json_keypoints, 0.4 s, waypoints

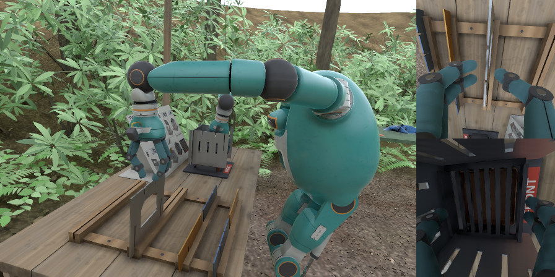R 420 -89 101, 17 -16 -97, -97 15 -20, 110, tips 0 -64 146, 12 63 147, -12 63 147. L 552 480 196, -8 2 -100, 98 -17 -8, 24, tips 0 21 145, 12 -20 146, -12 -20 146. Base. Camera 374 1049 448, 6 -96 -25, -99 -8 6
{"right": {"points": [398.7, -68.9, 217.7, 482.7, -98.3, 114.2, 356.5, -78.9, 88.3], "thumb": [0.0, -64.2, 145.5], "index": [11.5, 63.1, 146.8], "middle": [-11.5, 63.2, 146.6]}, "left": {"points": [561.4, 478.6, 315.7, 573.8, 476.6, 194.3, 530.5, 484.2, 197.8], "thumb": [0.0, 21.2, 145.2], "index": [11.5, -20.0, 146.3], "middle": [-11.5, -19.9, 146.4]}, "base": [0.0, 0.0, 0.000]}

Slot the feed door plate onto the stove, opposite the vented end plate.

{"right": {"points": [394.6, -68.2, 276.7, 478.2, -97.6, 173.2, 353.3, -78.4, 147.2], "thumb": [0.0, -64.4, 146.0], "index": [11.5, 63.6, 147.0], "middle": [-11.5, 63.2, 146.8]}, "left": {"points": [561.2, 479.2, 279.8, 567.6, 478.0, 159.0, 537.2, 483.2, 161.3], "thumb": [0.0, 14.2, 145.2], "index": [11.5, -13.1, 146.3], "middle": [-11.5, -12.9, 146.3]}}
